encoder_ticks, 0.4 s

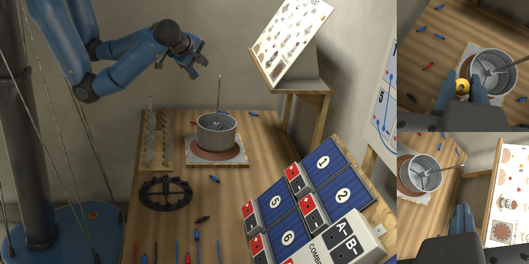R joints 13 14 120 46 -99 -123, 566 -161 448, 52 62 -59, 48 37 80, 0. L joints -26 7 111 -24 -87 36, 553 89 310, 59 17 -79, 27 -96 0, 23. Torso joints 804. Base. Camera 451 -1423 893, 8 87 -49, 100 -6 4
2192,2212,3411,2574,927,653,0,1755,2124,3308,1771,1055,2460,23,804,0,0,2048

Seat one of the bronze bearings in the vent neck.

2192,2212,3411,2575,927,653,0,1758,2266,3234,1847,1033,2319,0,804,0,0,2048
